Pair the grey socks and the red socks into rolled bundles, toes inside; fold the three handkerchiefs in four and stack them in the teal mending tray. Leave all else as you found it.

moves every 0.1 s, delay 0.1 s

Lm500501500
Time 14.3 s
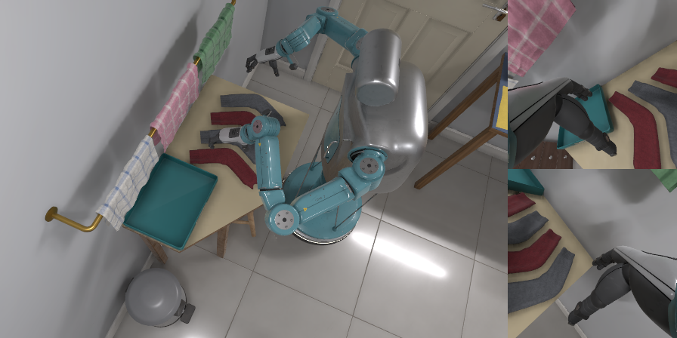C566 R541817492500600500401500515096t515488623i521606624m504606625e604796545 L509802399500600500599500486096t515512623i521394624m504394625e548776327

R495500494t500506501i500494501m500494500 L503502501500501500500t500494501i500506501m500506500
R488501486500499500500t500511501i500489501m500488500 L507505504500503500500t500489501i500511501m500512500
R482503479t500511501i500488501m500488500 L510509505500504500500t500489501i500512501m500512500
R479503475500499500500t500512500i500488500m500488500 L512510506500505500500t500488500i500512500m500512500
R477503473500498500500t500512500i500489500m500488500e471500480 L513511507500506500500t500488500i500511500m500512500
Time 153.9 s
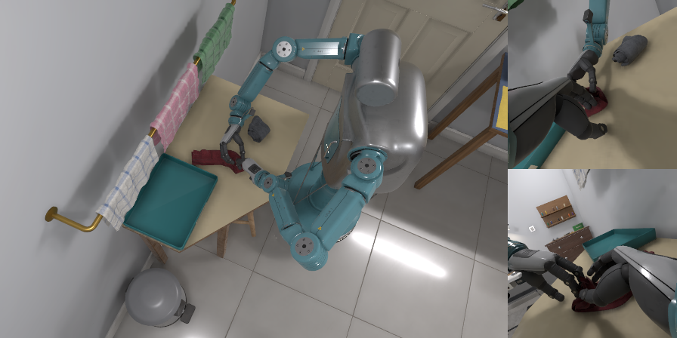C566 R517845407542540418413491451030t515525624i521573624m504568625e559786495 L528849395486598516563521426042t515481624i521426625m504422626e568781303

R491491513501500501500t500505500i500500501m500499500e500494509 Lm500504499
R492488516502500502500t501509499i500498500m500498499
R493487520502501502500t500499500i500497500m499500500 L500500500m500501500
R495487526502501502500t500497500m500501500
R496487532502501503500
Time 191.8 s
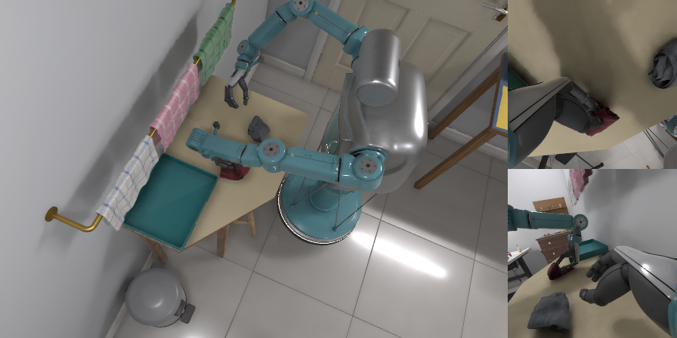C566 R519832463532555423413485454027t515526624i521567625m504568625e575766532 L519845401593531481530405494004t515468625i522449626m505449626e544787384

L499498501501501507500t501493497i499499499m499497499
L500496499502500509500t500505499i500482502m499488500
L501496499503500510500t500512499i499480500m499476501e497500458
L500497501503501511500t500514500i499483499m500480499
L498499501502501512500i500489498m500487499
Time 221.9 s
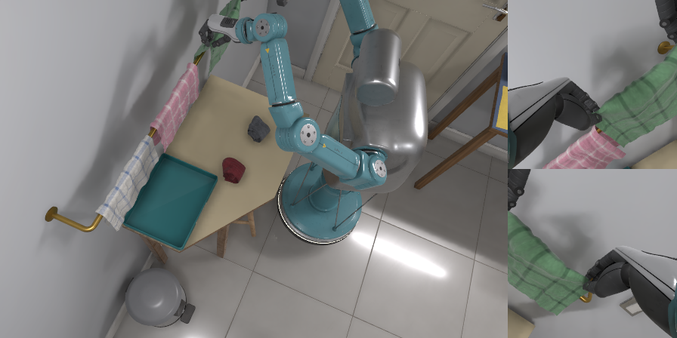C566 R513719487469594513413466536000t516541624i522554625m504553624e594714522 L493719440469594513587534464000t515460624i521447626m504446625e551724369

R522485491 L522485491
R525488490500501501500 L525488489501500501500
R527491489501500502500 L527491489501500501500
R527497488 L527497488500500501500
R526503488 L526503488500500501500
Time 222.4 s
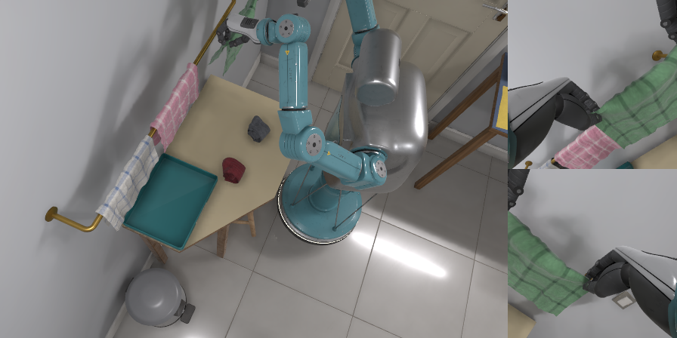C566 R525713481466593514414463535000t516541624i522554625m504553624e600710521 L506713435466593514586537465000t515460624i521447626m504446625e553720362

R524511489 L524511488e501503477
R522519489 L522519489e500505477
R519525490 L519525490
R515529491 L515529492
R511532493 L511532493
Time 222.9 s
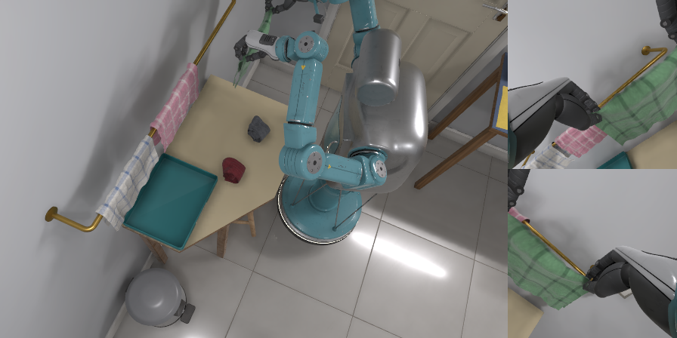C566 R537722475465593515414462535000t516541624i522554625m504553624e603709523 L517721429465592515586538465000t515460624i521447626m504446625e553723350

R507533494e500504504 L507534494
R503534495 L503534495
R500534497 L500534497
R497535499 L497534499
R495535499 L494535500e495515491
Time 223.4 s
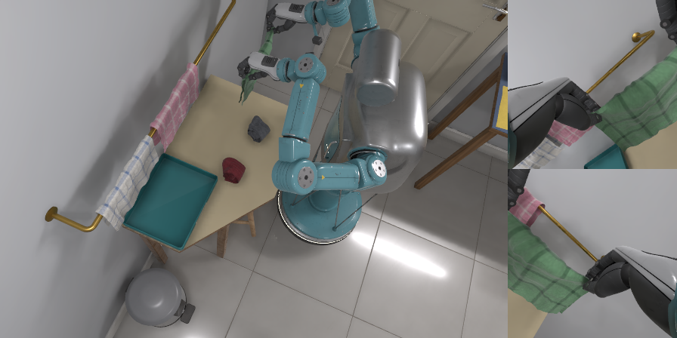C566 R539739473466593515414463535000t516541624i522554625m504553624e602712526 L520739426465593515586538465000t515460624i521447626m504446625e549731343

R493535500 L493536500
R492535500 L492536500
R490536501 L491536501
R490536501 L490535501
R491536501e488509499 L490535501
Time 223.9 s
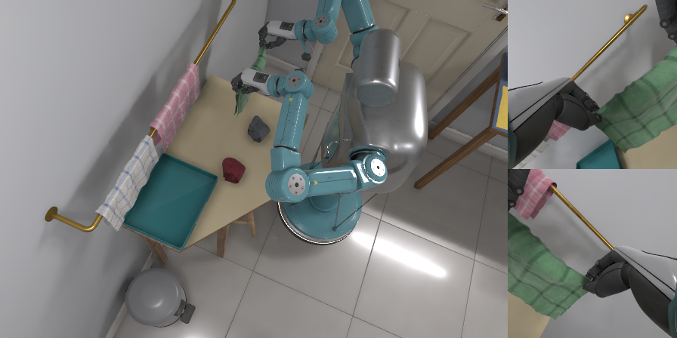C566 R535758473466593514414463535000t516541624i522554625m504553624e596718527 L516758426465593514586537465000t515460624i521447626m504446625e546741340

R491535500 L491535500
R491534500 L492535500
R491534501 L491535501e497517496
R491534501 L490534501
R490533501 L490533501
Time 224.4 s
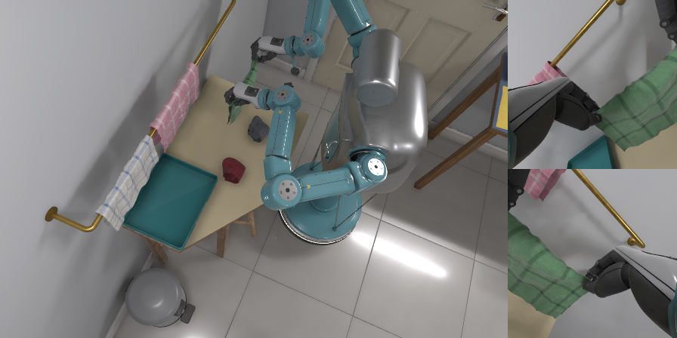C566 R530776474466593515414463535000t516541624i522554625m504553624e588724527 L511776427466593514586537465000t515460624i521447626m504446625e544751338

R488532502 L488531502
R487530503 L487530503
R486528504 L486528504
R484526504 L484527504
R482524505500500501500 L482525505500500501500e498513503
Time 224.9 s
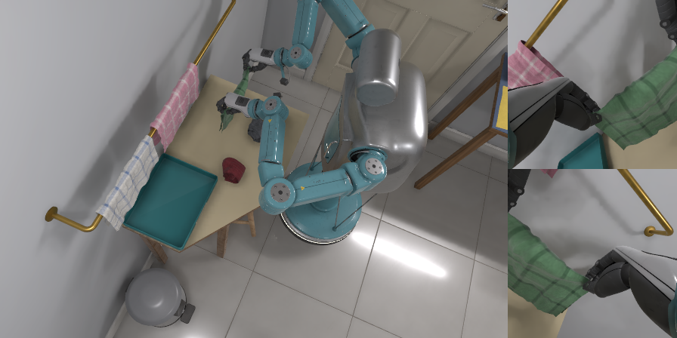C566 R524792475466593515414463535000t516541624i522554625m504553624e580732526 L504792429466593514586537465000t515460624i521447626m504446625e542761339

R481523506 L480523506e498511504
R480521507500500502500 L479520507501500502500e497511508
R478519508e493512497 L479519507
R478516508501500502500 L478517507
R478513508 L478514508501501502500
